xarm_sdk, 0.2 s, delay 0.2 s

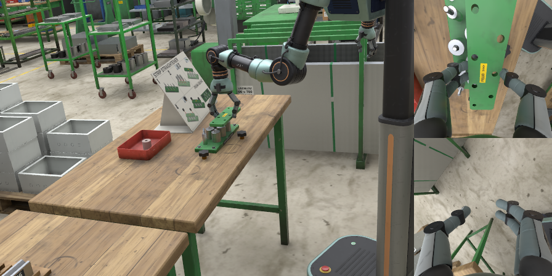R 373 -641 152, 21 -28 -94, -94 21 -27, 45, tips 0 -31 145, 12 31 146, -12 30 147. L 467 304 109, -4 3 -100, -92 -40 3, 52, tips 0 38 145, 12 -31 147, -12 -31 146. Base. Camera -785 1577 722, 68 -63 -37, -71 -70 -11
right.set_servo_cartesian([373.4, -641.0, 152.3, -164.0, -12.4, -106.4])
right.set_gripper_position(301)
right.move_thumb(0.0, -31.2, 145.4)
right.move_index(11.5, 30.8, 146.3)
right.move_middle(-11.5, 30.4, 146.6)
left.set_servo_cartesian([467.4, 303.9, 108.9, 178.3, 2.5, -66.6])
left.set_gripper_position(349)
left.move_thumb(0.0, 37.9, 145.1)
left.move_index(11.5, -30.9, 146.7)
left.move_middle(-11.5, -31.0, 146.4)
base.move(0.0, 0.0, 0.0)

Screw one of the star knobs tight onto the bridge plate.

right.set_servo_cartesian([374.1, -641.1, 152.0, -164.0, -12.4, -106.4])
right.set_gripper_position(302)
right.move_thumb(0.0, -31.8, 145.3)
right.move_index(11.5, 30.6, 146.3)
right.move_middle(-11.5, 30.5, 146.5)
left.set_servo_cartesian([509.1, 320.4, 103.2, 178.0, 1.8, -67.1])
left.set_gripper_position(249)
left.move_thumb(0.0, 9.8, 137.6)
left.move_index(11.5, -8.4, 140.5)
left.move_middle(-11.5, -5.5, 137.8)
